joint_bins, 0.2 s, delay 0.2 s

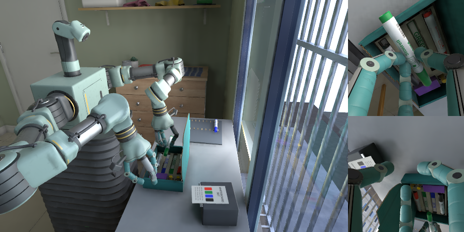R joints 100 69 -84 137 -131 110 77, 408 -303 158, 34 0 -94, -66 71 -24, 39, tips 0 -28 146, 24 14 146, -24 14 146. L joints 98 13 -96 116 -124 102 71, 404 -9 89, 13 1 -99, 99 -1 13, 10, tips 0 22 147, 7 -5 145, -7 -5 145. Torso joints 263. Base. Camera 573 -820 626, -14 89 -44, 99 15 -2

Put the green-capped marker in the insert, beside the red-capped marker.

128 128 128 128 128 128 128 71 128 128 128 128 128 128 128 128 128 122 124 123 117 124 123 124 0 128 128 128 128 128 128 128 128 128 128 128 128 128
